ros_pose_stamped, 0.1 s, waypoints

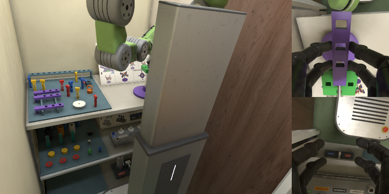R 215 -186 665, -21 0 -98, -17 99 3, 50, tips 18 -33 147, 18 33 147, -18 33 147, -18 -33 147. L 378 -199 1055, -1 0 -100, 6 100 0, 20, tips 18 18 146, 18 -18 146, -18 -18 146, -18 18 146. Base. Camera -535 403 1469, 74 -46 -49, -46 -88 13
right_pose: {position: {x: 0.2150, y: -0.1864, z: 0.6647}, orientation: {x: 0.086, y: -0.991, z: -0.008, w: 0.105}}
right_gripper: {position: 0.0499}
right_thumb: {thumb_x: 0.0181, thumb_y: -0.0327, thumb_z: 0.1467}
right_index: {index_x: 0.0184, index_y: 0.0332, index_z: 0.1467}
right_middle: {middle_x: -0.0184, middle_y: 0.0332, middle_z: 0.1466}
right_ring: {ring_x: -0.0184, ring_y: -0.0330, ring_z: 0.1468}
left_pose: {position: {x: 0.3783, y: -0.1991, z: 1.0548}, orientation: {x: -0.031, y: -1.000, z: -0.002, w: 0.004}}
left_gripper: {position: 0.0197}
left_thumb: {thumb_x: 0.0184, thumb_y: 0.0177, thumb_z: 0.1460}
left_index: {index_x: 0.0184, index_y: -0.0180, index_z: 0.1459}
left_middle: {middle_x: -0.0184, middle_y: -0.0180, middle_z: 0.1461}
left_ring: {ring_x: -0.0184, ring_y: 0.0177, ring_z: 0.1461}
base: {forward: 0.0000, left: 0.0000, turn_left: 0.000}

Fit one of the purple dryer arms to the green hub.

right_pose: {position: {x: 0.2150, y: -0.1864, z: 0.6647}, orientation: {x: 0.082, y: -0.991, z: -0.008, w: 0.106}}
right_gripper: {position: 0.0502}
right_thumb: {thumb_x: 0.0190, thumb_y: -0.0336, thumb_z: 0.1463}
right_index: {index_x: 0.0184, index_y: 0.0329, index_z: 0.1466}
right_middle: {middle_x: -0.0184, middle_y: 0.0330, middle_z: 0.1466}
right_ring: {ring_x: -0.0184, ring_y: -0.0339, ring_z: 0.1465}
left_pose: {position: {x: 0.3786, y: -0.1987, z: 1.0481}, orientation: {x: -0.031, y: -1.000, z: -0.002, w: 0.003}}
left_gripper: {position: 0.0052}
left_thumb: {thumb_x: 0.0184, thumb_y: -0.0015, thumb_z: 0.1374}
left_index: {index_x: 0.0184, index_y: 0.0114, index_z: 0.1315}
left_middle: {middle_x: -0.0184, middle_y: 0.0112, middle_z: 0.1316}
left_ring: {ring_x: -0.0184, ring_y: -0.0115, ring_z: 0.1316}
base: {forward: 0.0003, left: -0.0004, turn_left: -0.001}
